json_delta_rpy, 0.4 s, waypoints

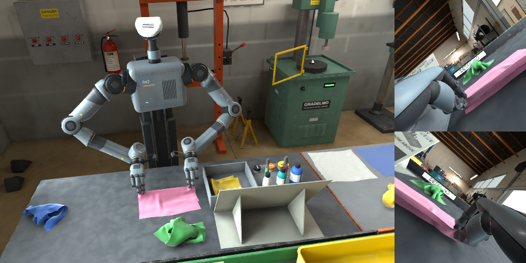R 435 -189 861, 54 -10 -84, 82 -15 55, 0, tips 16 37 124, 24 51 125, 6 50 124, -14 43 56. L 475 43 863, 54 -10 -83, -82 15 -55, 0, tips 17 -36 125, 24 -51 125, 6 -48 124, -14 -42 56. Base. Camera 1518 -219 1782, -83 24 -50, 30 95 -4

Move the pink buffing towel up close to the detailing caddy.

{"right": {"position": {"x": -6.0, "y": 0.4, "z": 1.8}, "grip": 0.39, "thumb": {"thumb_x": 1.3, "thumb_y": -19.7, "thumb_z": -0.4}, "index": {"index_x": 2.1, "index_y": 25.5, "index_z": -0.7}, "middle": {"middle_x": 0.0, "middle_y": 24.4, "middle_z": -0.3}, "ring": {"ring_x": 0.1, "ring_y": -2.9, "ring_z": 8.9}}, "left": {"position": {"x": -5.4, "y": 1.5, "z": 2.9}, "grip": 0.40, "thumb": {"thumb_x": 0.3, "thumb_y": 18.7, "thumb_z": -1.8}, "index": {"index_x": 2.2, "index_y": -25.2, "index_z": -0.8}, "middle": {"middle_x": 0.0, "middle_y": -28.5, "middle_z": 0.4}, "ring": {"ring_x": 0.1, "ring_y": 2.3, "ring_z": 8.9}}}
